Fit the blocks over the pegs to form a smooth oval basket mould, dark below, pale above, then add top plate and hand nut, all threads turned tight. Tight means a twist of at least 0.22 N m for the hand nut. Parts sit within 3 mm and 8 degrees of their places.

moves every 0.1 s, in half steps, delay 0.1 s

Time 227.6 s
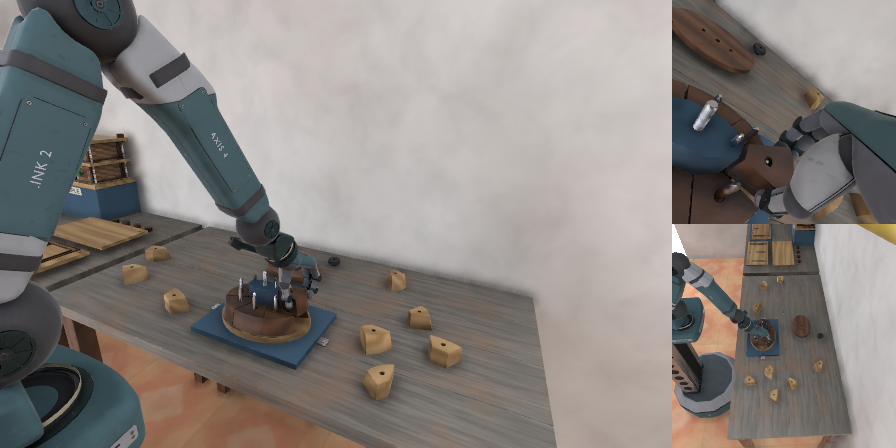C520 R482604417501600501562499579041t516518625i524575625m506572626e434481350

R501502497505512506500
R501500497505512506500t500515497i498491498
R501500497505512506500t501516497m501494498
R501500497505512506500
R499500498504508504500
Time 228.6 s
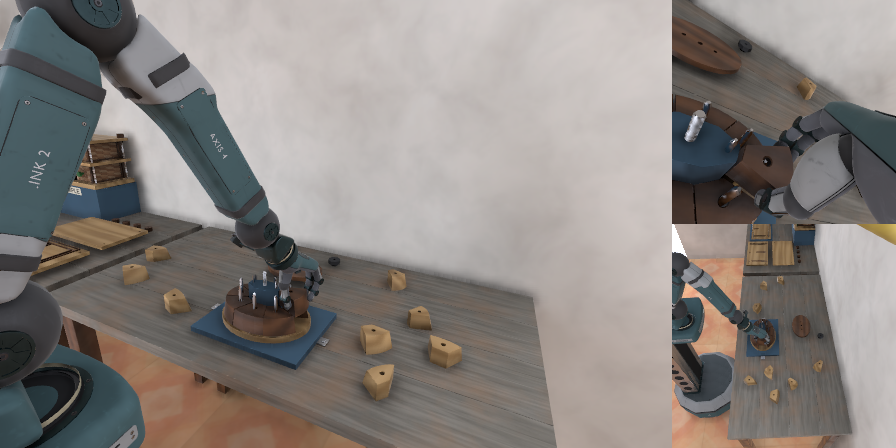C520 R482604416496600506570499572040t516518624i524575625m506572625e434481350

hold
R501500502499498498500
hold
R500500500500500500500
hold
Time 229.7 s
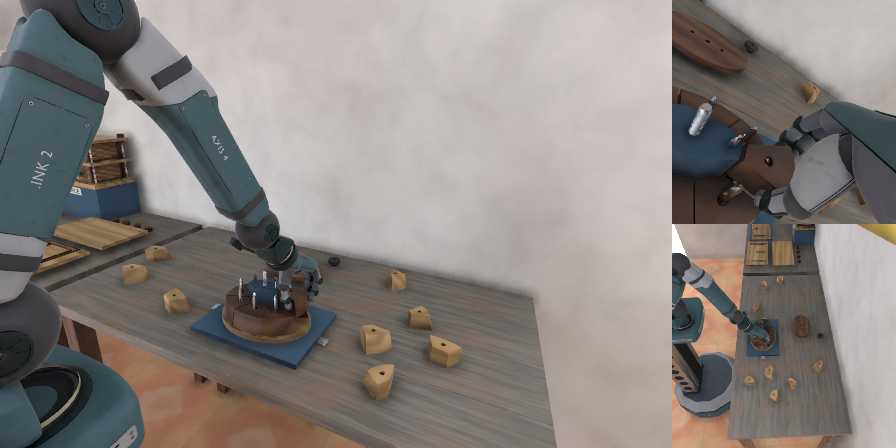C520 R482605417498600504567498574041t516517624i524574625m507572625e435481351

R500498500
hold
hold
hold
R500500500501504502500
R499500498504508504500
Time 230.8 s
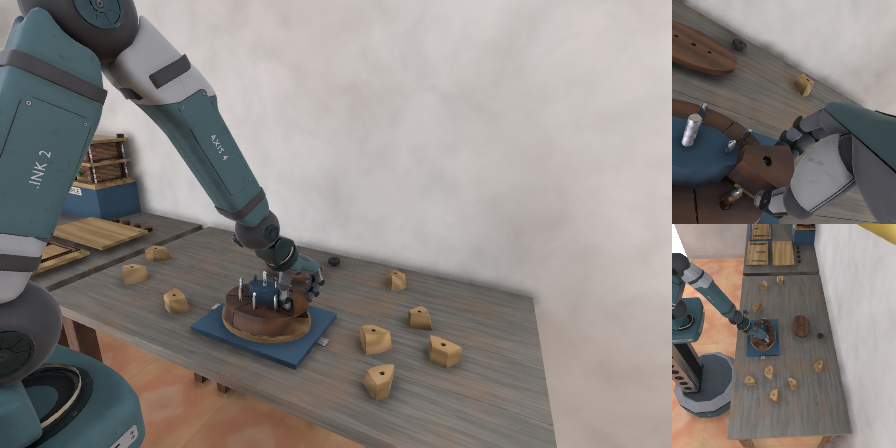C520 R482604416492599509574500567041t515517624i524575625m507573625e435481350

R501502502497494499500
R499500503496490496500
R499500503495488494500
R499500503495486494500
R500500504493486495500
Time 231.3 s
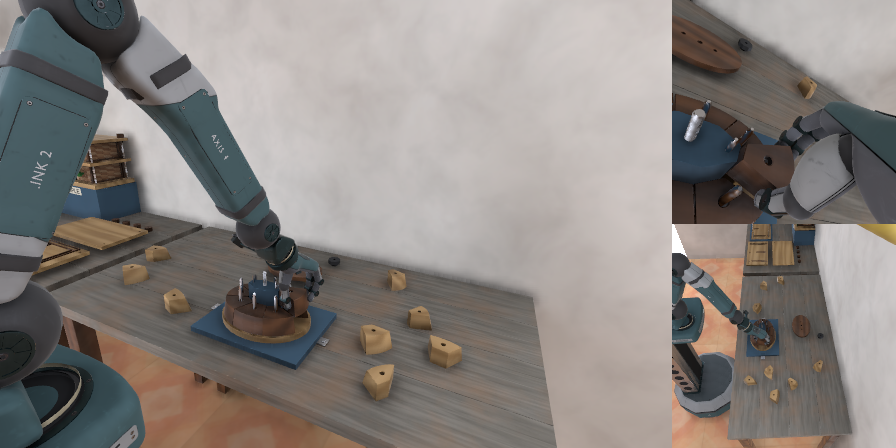C520 R482604416495600505570500571041t516518624i524575625m507573625e435481350

R500500504493486495500
R499500503495488494500
hold
R500502500
R502502499502506504500
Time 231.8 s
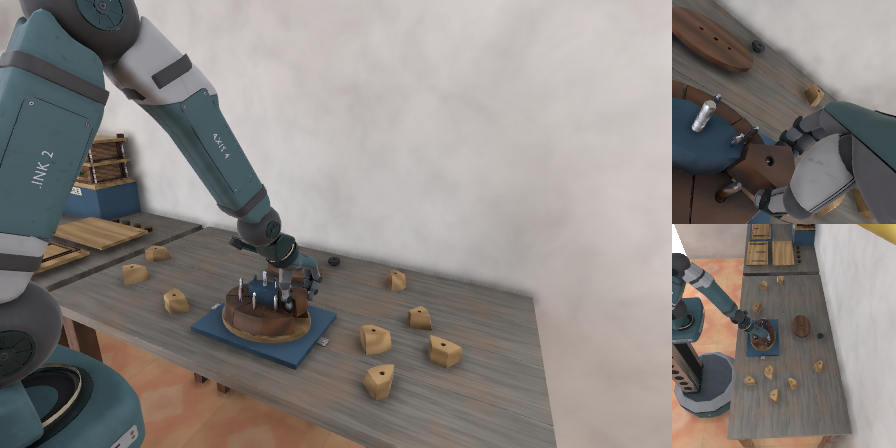C520 R482604417499600501563500578041t516518624i524575625m507573625e435481350

R501500497505510506500
R501500497505510506500
R501502497504508504500
R499502498502506504500
hold
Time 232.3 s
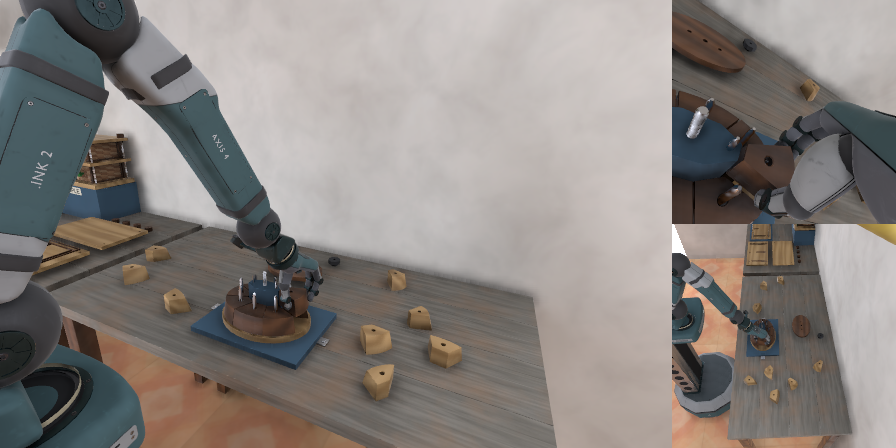C520 R482605416496600505569500573041t516518624i524575625m507573625e435481350

R500500500
hold
R500502500
R500504500
R500508500500498500500
R500512500
R500516500497498499500
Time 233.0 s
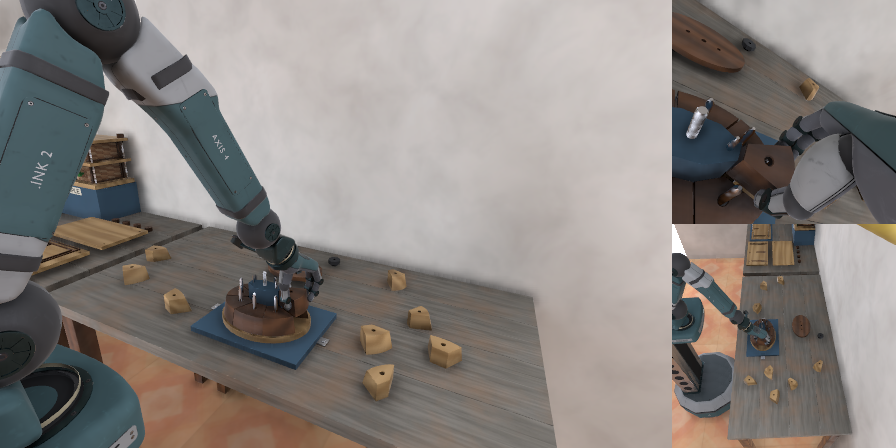C520 R482605416496600505569500572041t516517624i524574625m507572625e435481350

R500500500498500501500
R500496500
hold
hold
hold
hold
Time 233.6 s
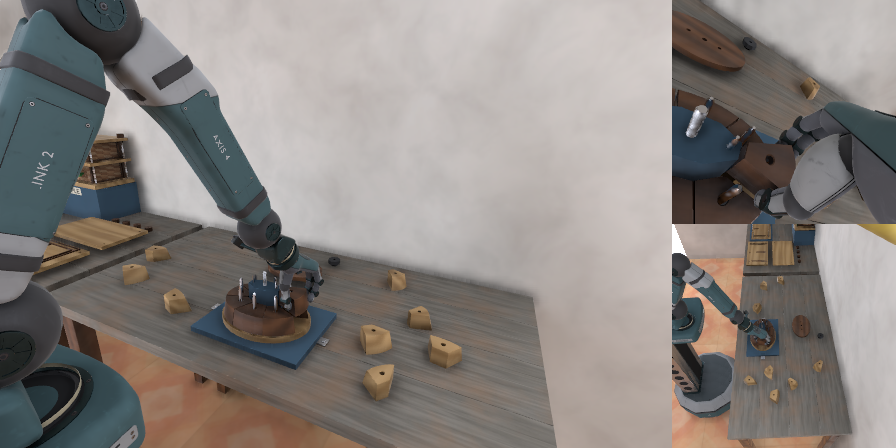C520 R482605416495600504569500572041t516517624i524575625m507573625e435481350

R500498500503504501500
R499500498504506503500
R499500498504510504500
R499500498505512506500
R499502498508514507500
R499502498507512505500
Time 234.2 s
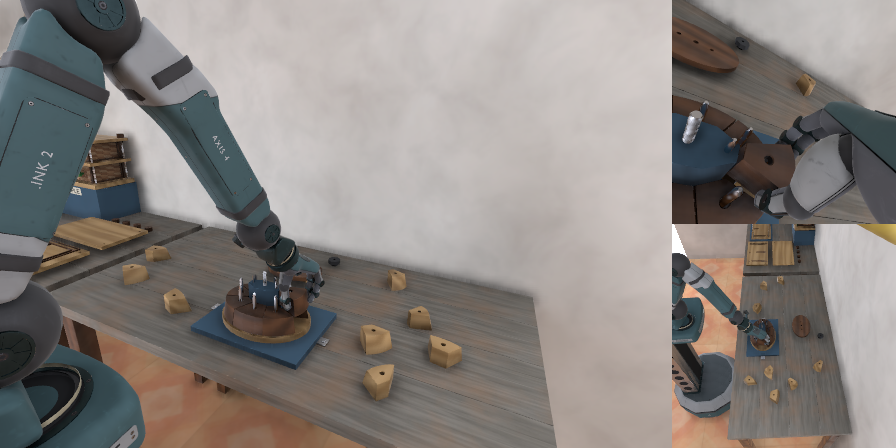C520 R482605416493599508574500568041t516517624i524575625m507573625e435481350

hold
R500502500499498498500
R499502503496492496500
R500500504493488495500
R500500504493486495500
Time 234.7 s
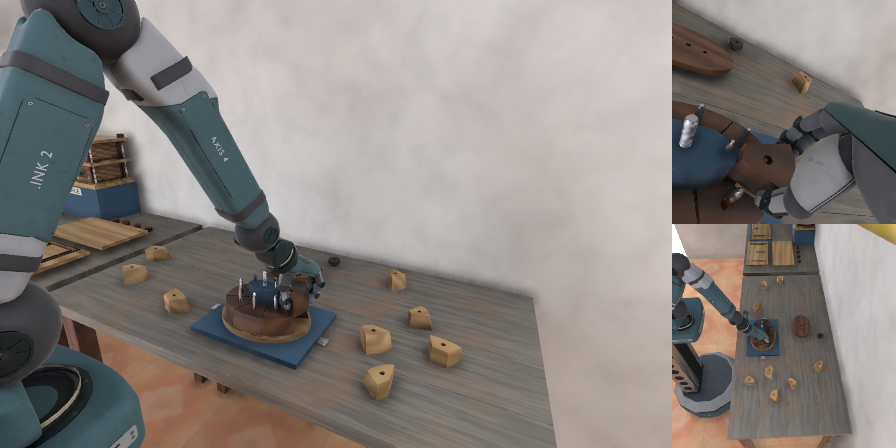C520 R482605416492599510575500566041t515517624i524575625m507573625e435481350

R500500504495486494500
R499500503495488494500
R501500502495488494500
R501500502495488494500
R501500502495488494500
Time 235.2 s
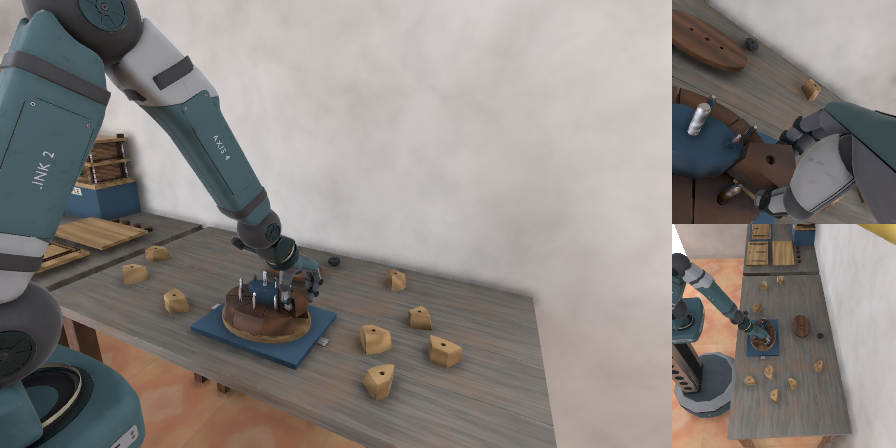C520 R482605416497600503567500574041t516517624i524575625m507573625e435481351

R501502502497496499500
R500500500502504504500
R499500498504508504500
R501502497505512506500
R501500497505512506500
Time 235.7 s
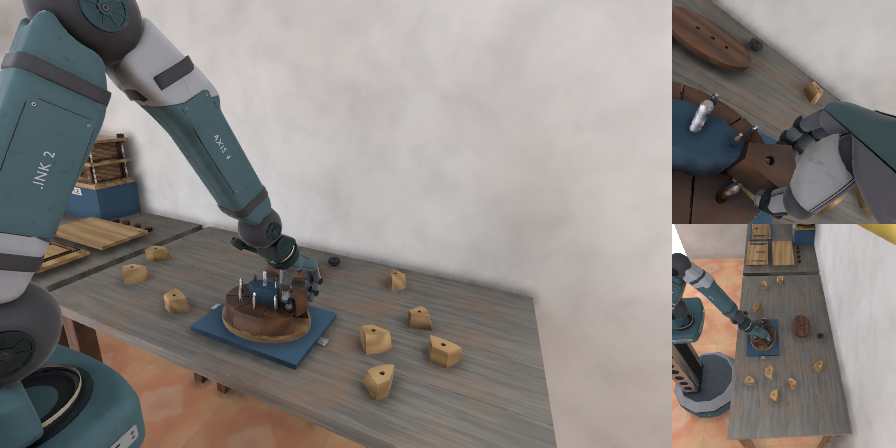C520 R482605417498600502566500576041t516517624i524575625m507573625e435481351

R499500498504508504500
hold
R500500500501502502500
hold
hold
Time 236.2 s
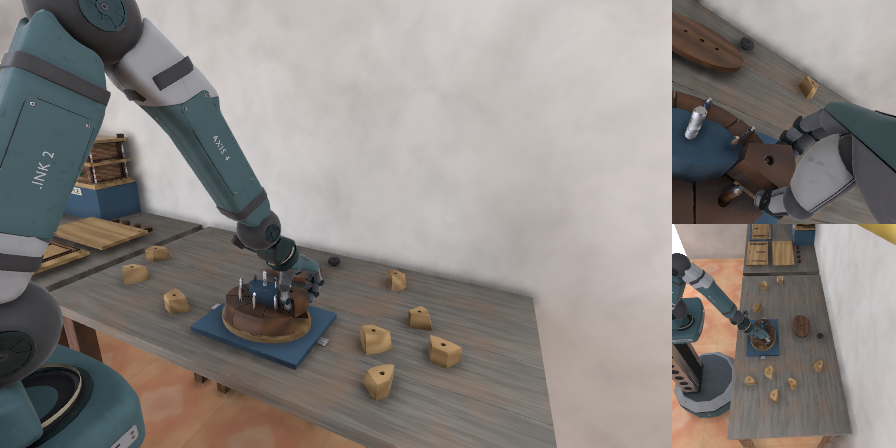C520 R482605416495600505570500571041t515517624i524575625m507573625e435481350

hold
R500502500
R500506500500498500500
R500510500497496499500
R500514500497496499500
R500500500500500500500t501517496i498491499m500495499
hold
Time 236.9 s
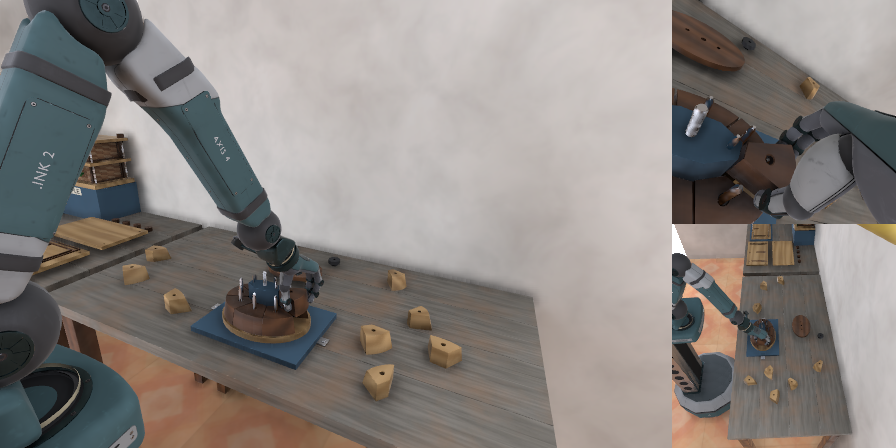C520 R482606416496600505569500572041t516517624i524575625m507572625e436481351

hold
hold
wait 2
R499500498
R499502498502504504500
R501502497505510506500
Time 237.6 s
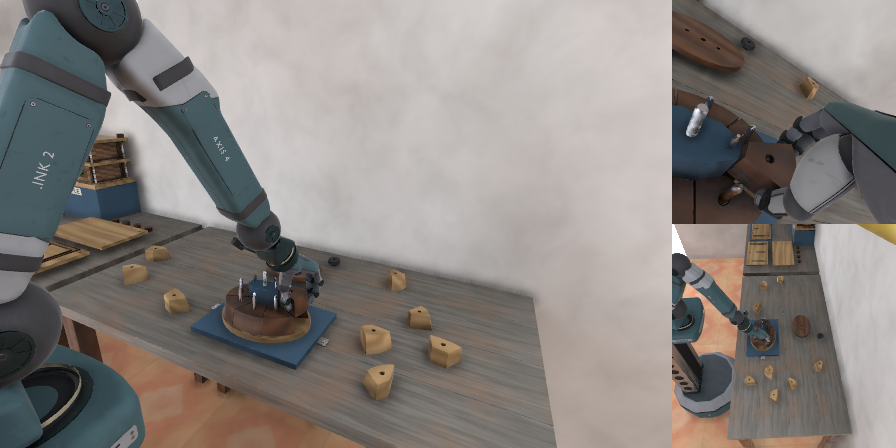C520 R482605416495600505569500572041t516518624i524576625m507573625e435481350

R501502497505512506500
R501502497507512505500
R498502496507512505500
R499502498504510504500
R500502500
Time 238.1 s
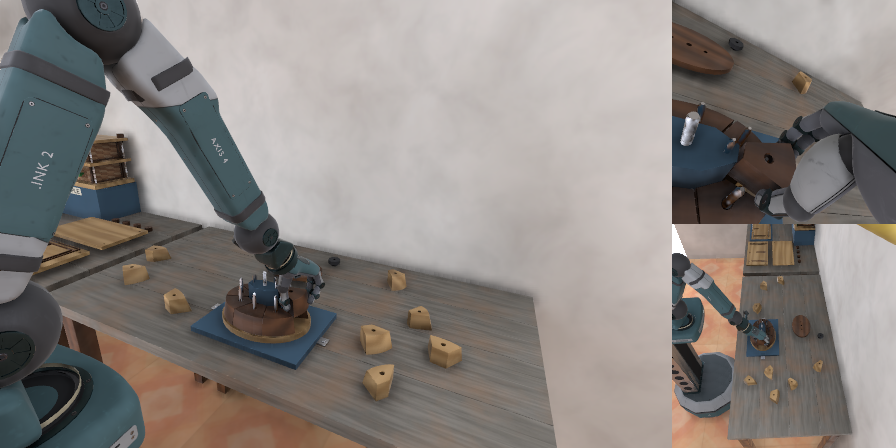C520 R482605416492599511576499565041t516518624i524576625m506573625e435481350

R500502500497498499500
R501502502496490496500
R502502504495488494500
R502500504493486495500
R502500504493486495500
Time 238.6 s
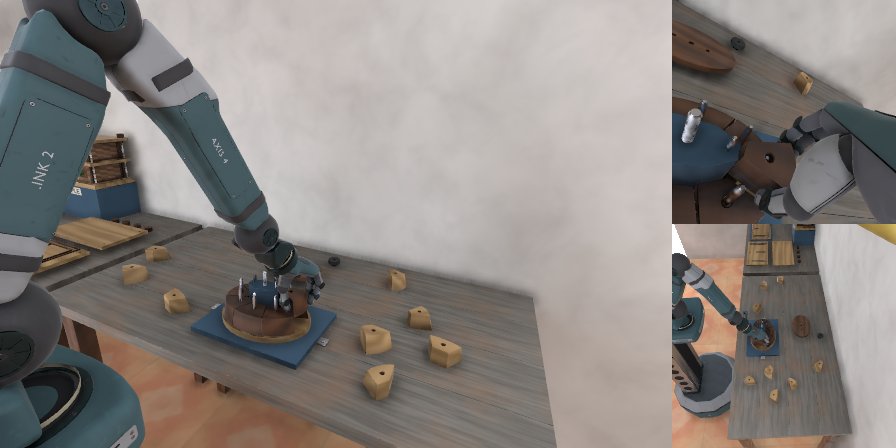C520 R482606416493599509574499567041t516518624i524576625m506573625e436481350

R502500504495486494500
R502500504495486494500
R502500504493486495500
R501500502493488495500
R501500502496490496500
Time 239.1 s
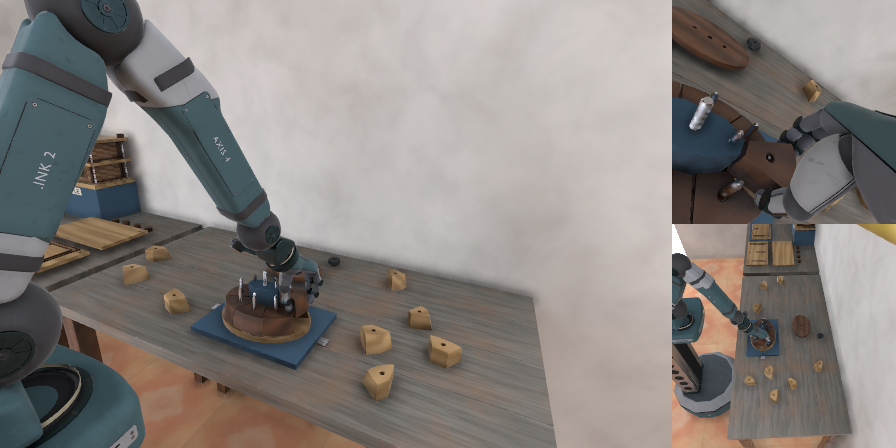C520 R482606416498600502565500576041t516518624i524576625m507573625e435481351

R501500502500498500500
R502500499504506503500
R501500497505510506500
R501500497505512506500
R501500497505512506500
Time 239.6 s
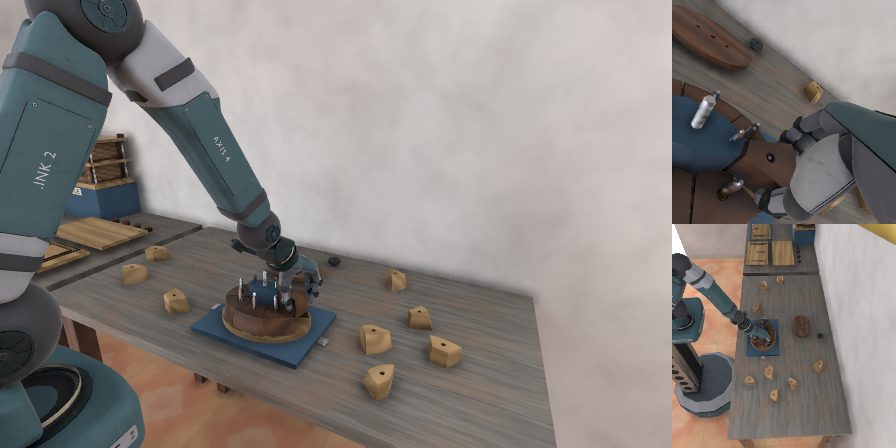C520 R482606416498600502566500575041t516518624i524576625m507573625e435481351

R501500497504510504500t499516498m500494499
hold
hold
hold
hold
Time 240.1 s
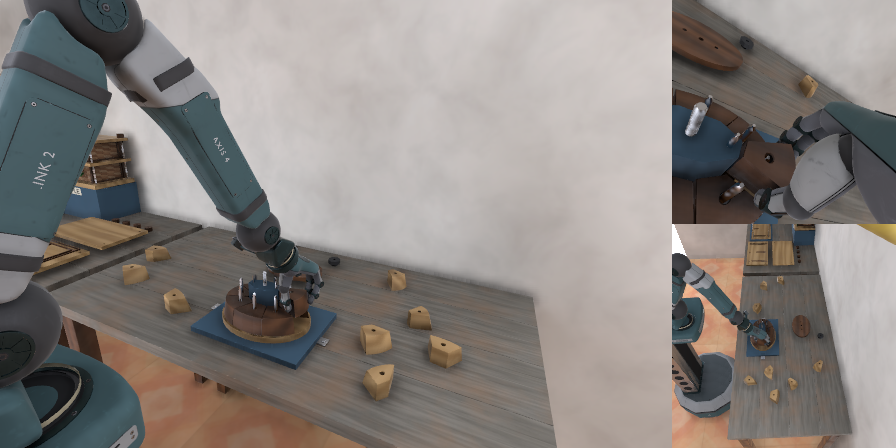C520 R482606416495600506571500571041t516518624i524576625m506572626e436481351

R501504502
R501508502500498500500
R499510503499496498500
R499510503498494496500
R501508502
hold
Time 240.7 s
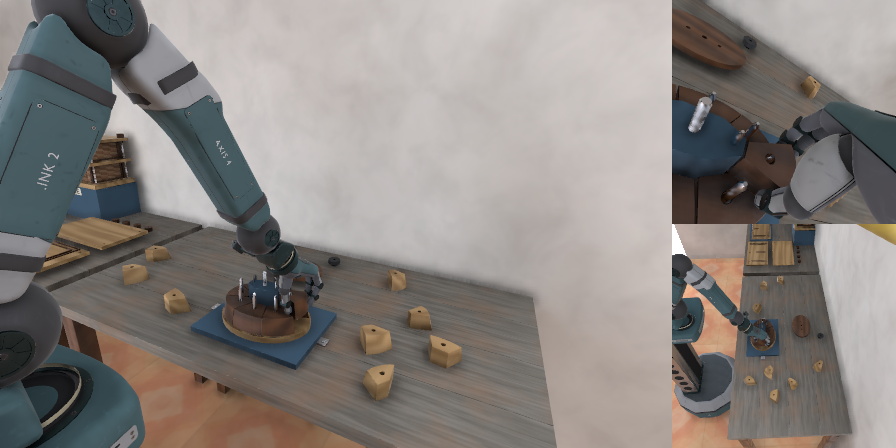C520 R482607416496600505569499573041t515518624i524576625m506572626e436482352

R500502500
hold
R500500500
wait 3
Rt500514498i498491499m501495499
Rt500506499i499496499m500498499
Rt500499500i500501500m500501500
Rt500497500i500503500m500503500
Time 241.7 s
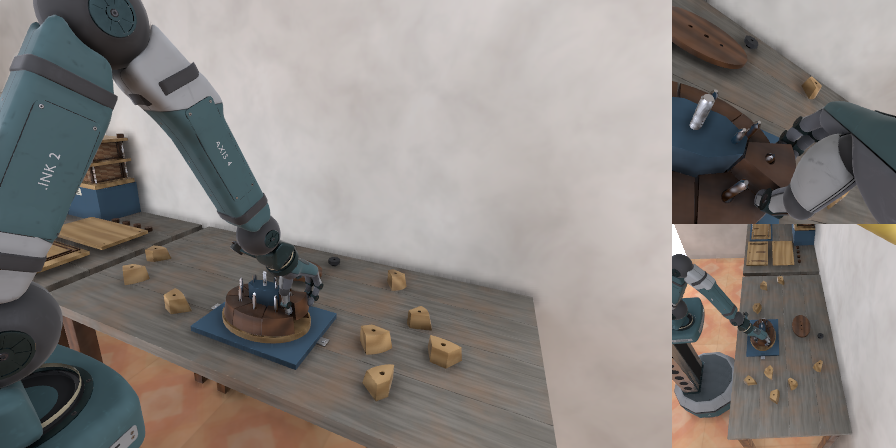C520 R482607416496600505568499573042t515518624i524576626m506573626e436482352

Rt500496500i500504500m500505500
hold
Rm500502500
Rt500498500i500499500
Ri500499500
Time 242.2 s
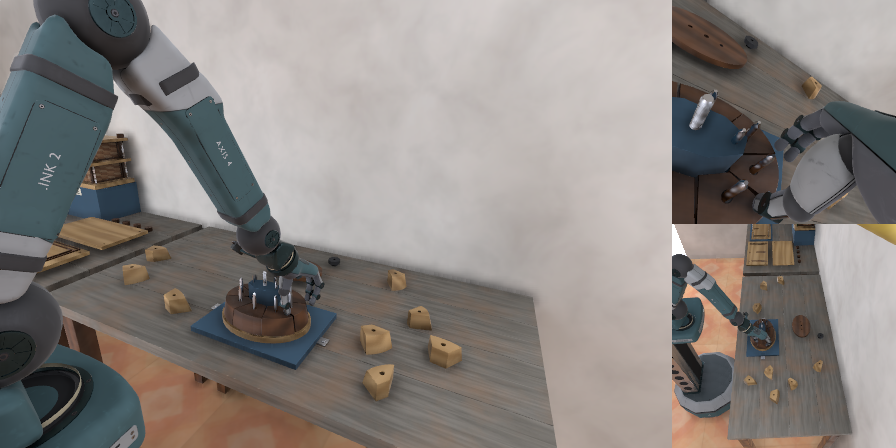C520 R482607416496600505568499573050t515514624i524580625m506577626e436482352

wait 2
R500496500
R500490500
R500472500t500501500m500502500
R500454500t500502500
R500442500
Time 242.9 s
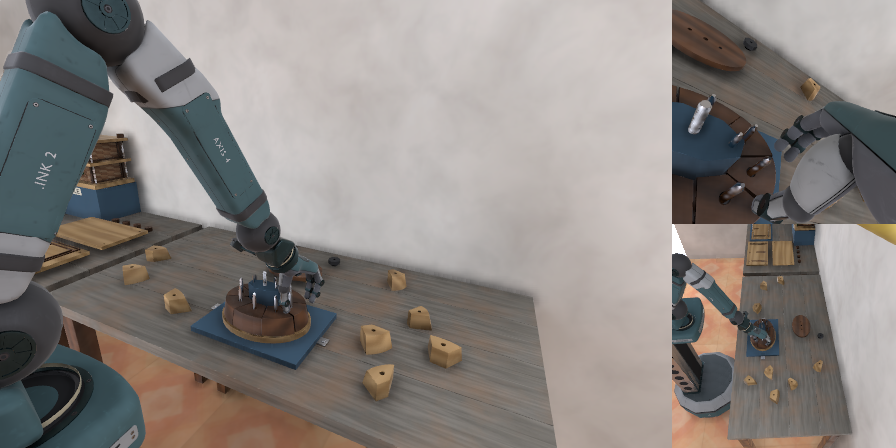C520 R482605416496600505568499573051t515512624i524579626m506578626e435481350

R500436500
R500446500
R500462500
R500482500
R500494500
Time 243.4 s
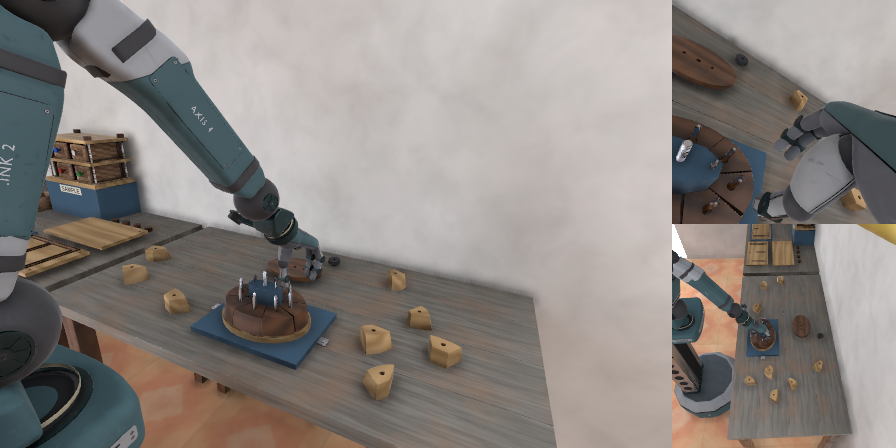C520 R482591416497600505568499573050t515514624i524579626m506579626e428477341

hold
hold
R509504509501502502500t500497500i500503500m500504500
R520506522501504502500t500494500i500506500m500507500
R536512536504508503500i500506500
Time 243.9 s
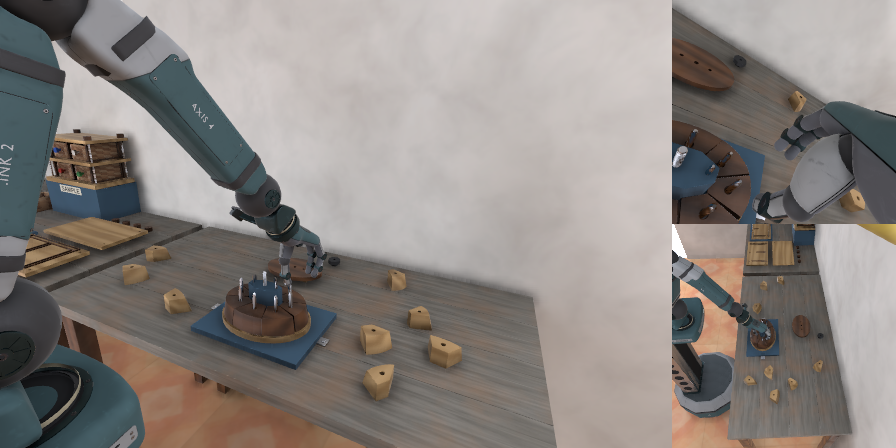C520 R483590418496600505569499572053t515513624i524581626m506581626e428477341

R551518549506512504500
R565522564509514505500
R576524572510516506500
R580526572510518506500
R582526571510518506500
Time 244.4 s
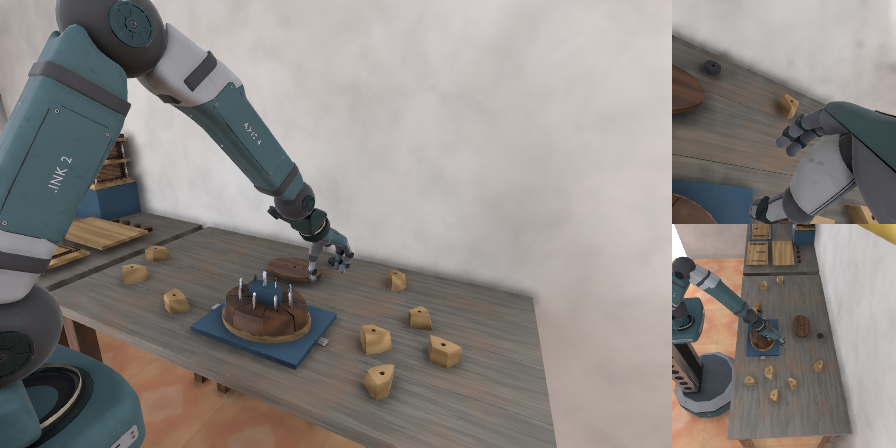C520 R499596434492599512577499563062t515508624i524586626m506586626e439484354

R584526570512518505500
R585528572512516505500
R584528570512516505500
R585526567512516505500
R586524567512518505500
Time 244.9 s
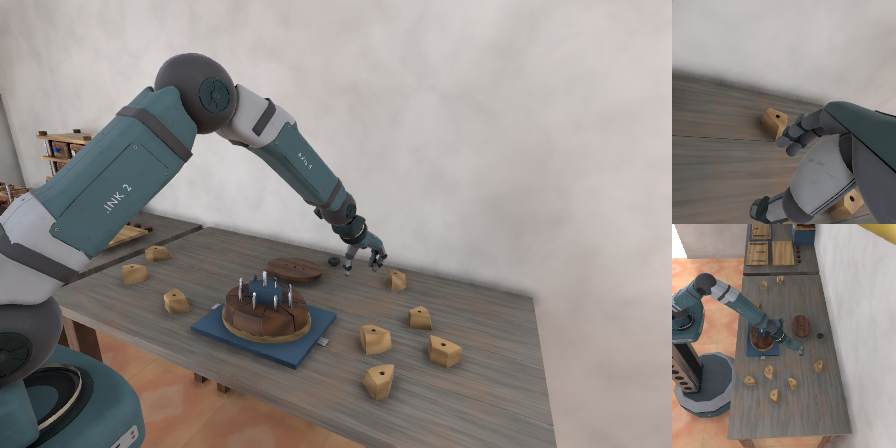C520 R521603453488597522586499550062t515508624i524586626m506586626e454500369

R588526566512518505500
R586528562511516504500
R580528559511514504500
R565526546510512502500
R549524532508510503500
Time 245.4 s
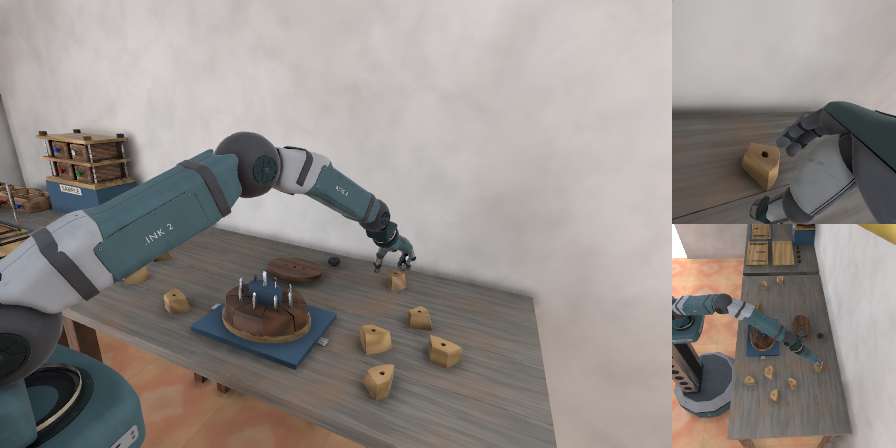C520 R542610470487594532593500538063t515508624i524586626m506586626e467524380

R529518519
R515514508
R505508502502502499500
hold
hold
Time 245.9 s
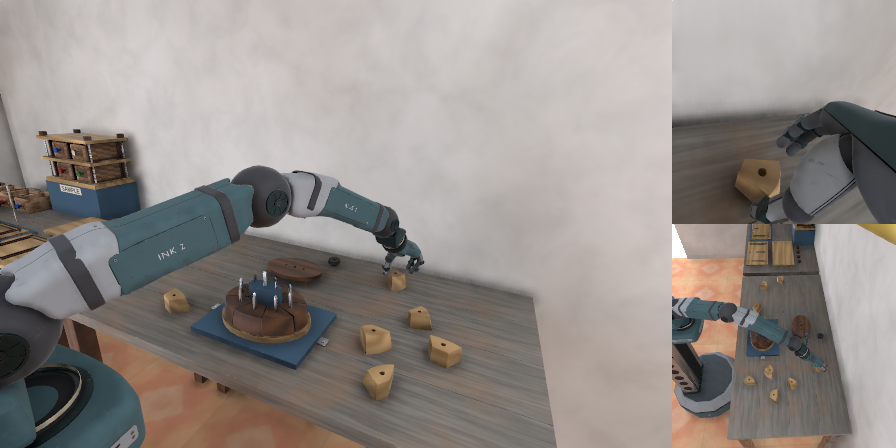C520 R548614474487593535594500534063t515508624i524586626m506586626e470537383

R500504500t500506500i500495500m500495500
R500510500
R500520500t500506500i500495500m500495500
R500524500t500504500i500495500m500495500
R500522500t500504500i500495500m500495500
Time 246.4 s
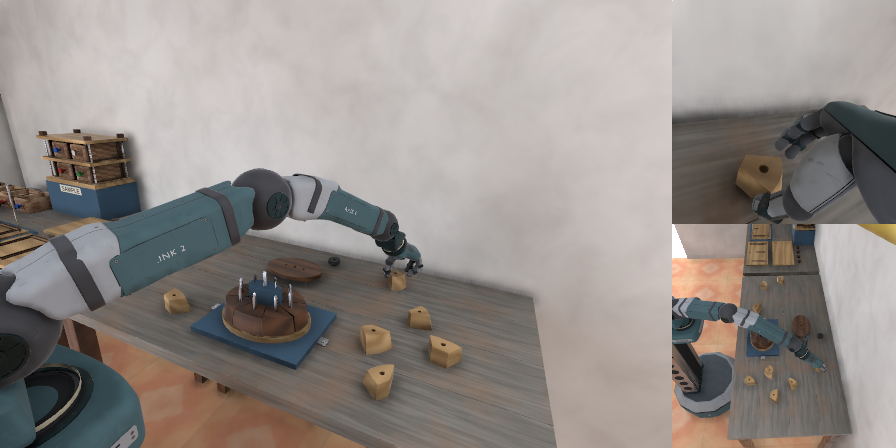C520 R548617474487593535594500534052t515514624i524581626m506581626e471539383

R500514500502500499500i500495500m500494500
Rt500504500i500495500m500494500
Rt500504500i500494500m500494500
Rt500504500i500494500m500494500
Rt500499500i500494500m500499500
